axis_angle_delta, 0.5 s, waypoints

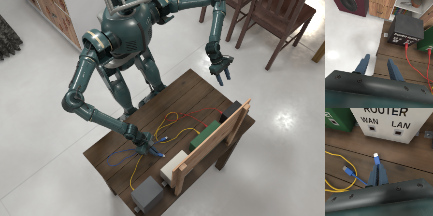R 565 -302 821, 52 27 -81, 47 -88 1, 5. L 546 243 923, 59 0 -80, 0 -100 0, 50. Base. Camera 984 -654 2246, -36 34 -87, 69 73 0

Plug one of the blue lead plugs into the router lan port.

right position: 0.0 0.0 -0.2; rotation: 0.08 0.35 0.93 0.2; gripper: 3.2
left position: 0.0 0.0 0.0
